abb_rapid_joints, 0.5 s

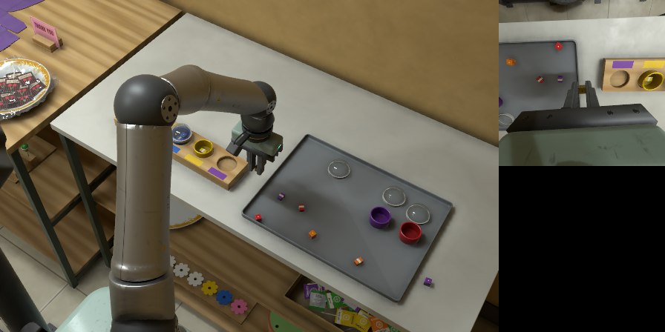R joints -35 35 -32 102 23 50 -10, 545 98 99, 0 0 -100, -4 100 0, 13. Torso joints 488. Base. Camera -213 -367 1181, 54 34 -77, 55 -84 1
MoveAbsJ [-34.9,35.0,-31.6,102.4,23.0,49.5,-9.6], vmax, fine, tool0;
g_MoveTo 13.0;
Set_torso [487.7];
Set_base [0.0,0.0,0.0];

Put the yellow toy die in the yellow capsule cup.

MoveAbsJ [-44.2,42.2,-31.0,91.4,25.4,53.8,5.0], vmax, fine, tool0;
g_MoveTo 8.4;
Set_base [0.0,0.1,0.0];
